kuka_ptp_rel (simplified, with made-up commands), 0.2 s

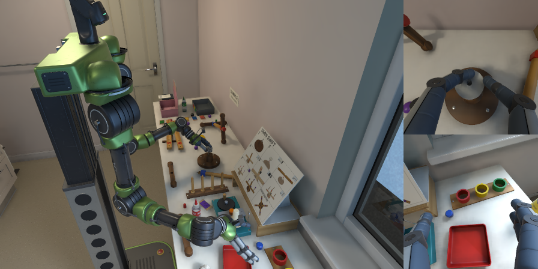R joints 49 -8 112 59 -87 45, 478 -451 172, 73 -23 -64, -31 -95 0, 126, tips 0 -75 146, 12 74 147, -12 74 147. L joints 21 -8 105 51 -78 42, 548 274 115, 74 3 -67, -6 -99 -11, 28, tips 0 29 145, 12 -2 145, -12 -31 147. Torso joints 748. Base. Camera 152 -980 996, 23 83 -51, 96 -28 -2

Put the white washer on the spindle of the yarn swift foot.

L: PTP_REL {A1 -0.19, A2 -0.06, A3 -1.85, A4 -0.08, A5 1.46, A6 -1.62}
L: GRIP(13.5)
